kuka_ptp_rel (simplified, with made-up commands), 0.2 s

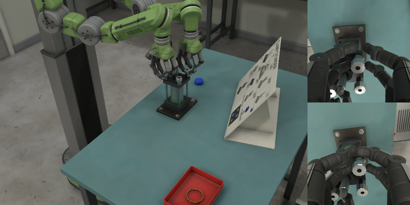R joints -18 5 59 48 120 147 -36, 538 -47 189, 0 0 -100, -100 9 0, 0, tips 19 -8 142, 18 3 140, -18 19 146, -18 -18 145. L joints -16 27 37 46 125 141 -44, 606 53 189, 0 0 -100, 100 -9 0, 7, tips 18 13 145, 18 -10 145, -18 -20 146, -18 18 146. Torso joints 841. Base. Camera 1224 -984 935, -49 62 -61, 81 59 -5

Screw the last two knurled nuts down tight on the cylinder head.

R: PTP_REL {A1 -0.48, A2 0.25, A3 -3.27, A4 4.71, A5 -3.67, A6 4.50, A7 20.27}
R: SET_thumb({thumb_x 0.0, thumb_y -0.9, thumb_z 1.1})
R: SET_index({index_x 0.0, index_y 0.9, index_z 2.0})
L: PTP_REL {A1 -0.01, A2 1.74, A3 1.07, A4 -4.93, A5 2.69, A6 -3.63, A7 -20.41}
L: GRIP(0.0)
L: SET_thumb({thumb_x 0.0, thumb_y -11.4, thumb_z -5.2})
L: SET_index({index_x 0.0, index_y 15.1, index_z -8.3})
L: SET_middle({middle_x 0.0, middle_y 15.5, middle_z -9.0})
L: SET_ring({ring_x 0.0, ring_y -15.1, ring_z -9.0})
